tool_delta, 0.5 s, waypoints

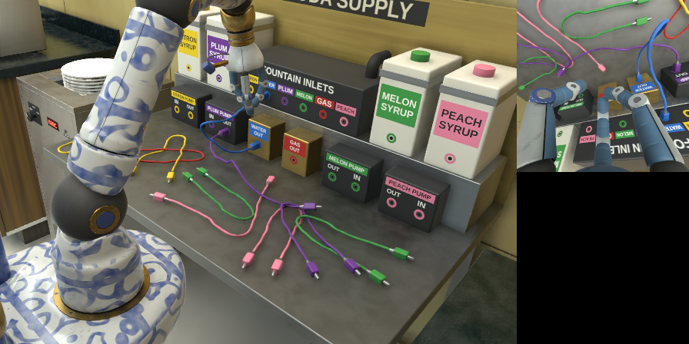R -2 407 1065, 16 98 7, 3 -7 100, 21, tips 0 -36 147, 8 5 147, -8 5 146. Base. Camera 648, 2 49 87, 100 -4 0

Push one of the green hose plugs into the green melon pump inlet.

R397415555505502510499i500500500m500500499 B500500500
